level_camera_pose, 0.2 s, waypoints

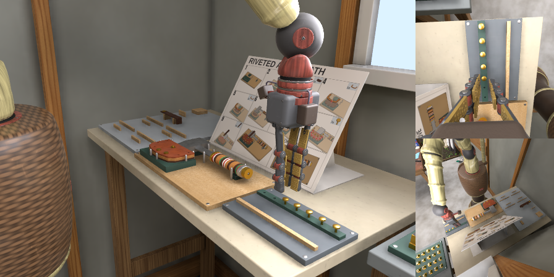R 158 312 675, -1 100 0, -83 -1 -56, 20. Base. Camera 371, 0 32 95, 100 0 0
R539578419499600500417499444020 B500500500

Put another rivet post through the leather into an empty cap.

R540581418499600500417499444020
